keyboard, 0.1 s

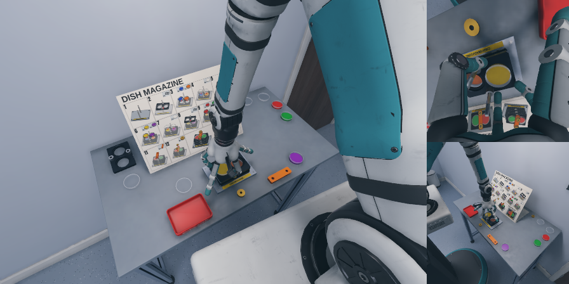R 33 624 386, 0 100 0, -72 0 69, 71, tips 0 -44 146, 112 -36 130, 25 35 146, -26 35 146, -112 -37 130. Base. Camera 687, 0 78 62, 100 0 0

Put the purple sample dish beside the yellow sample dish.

> r15 x1
